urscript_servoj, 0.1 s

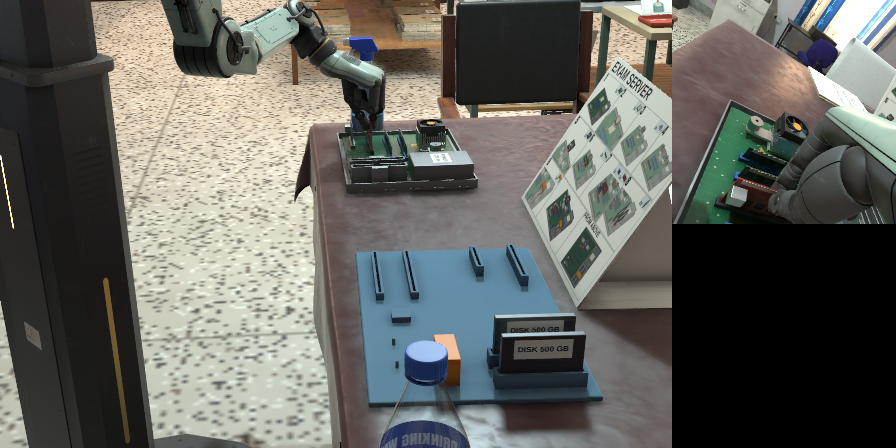R joints -24 19 74 -43 -84 83, 652 94 840, 10 -8 -99, 53 -84 12, 0, tips 19 48 149, 23 63 150, 8 54 76, -14 51 67. Torso joints 730. Base. Camera -669 -1157 1398, 64 66 -40, 71 -70 -2
servoj([-0.4132, 0.3291, 1.2901, -0.7567, -1.4644, 1.4542])
rq_move(255)
set_thumb([0.019, 0.048, 0.149])
set_index([0.023, 0.063, 0.150])
set_middle([0.008, 0.054, 0.076])
set_ring([-0.014, 0.051, 0.067])
set_torso([0.730])
set_base([0.000, 0.000, 0.0000])

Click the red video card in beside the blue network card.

servoj([-0.4129, 0.3316, 1.2724, -0.7563, -1.4544, 1.4631])
set_thumb([0.029, 0.089, 0.127])
set_index([0.031, 0.022, 0.127])
set_middle([0.008, 0.053, 0.076])
set_base([0.000, 0.000, -0.0004])
